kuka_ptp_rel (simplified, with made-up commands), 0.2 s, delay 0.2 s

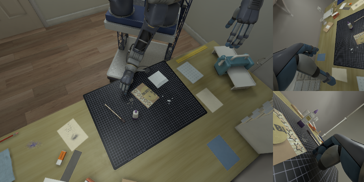R joints -46 66 -15 124 38 -69 17, 679 34 11, 56 -5 -83, 83 -7 56, 0, tips 18 37 67, 14 41 104, 5 37 63, -9 34 56. L joints 47 0 -1 119 42 42 -75, 532 373 355, 0 0 -100, -100 0 0, 81, tips 13 10 103, 18 -89 104, 3 -89 105, -11 -90 102. Torso joints 413. Camera 1008 152 666, -47 -9 -88, -26 97 5

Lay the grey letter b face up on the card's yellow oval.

R: PTP_REL {A1 4.10, A2 1.69, A3 -4.08, A4 -0.58, A5 -13.45, A6 -4.78, A7 2.78}
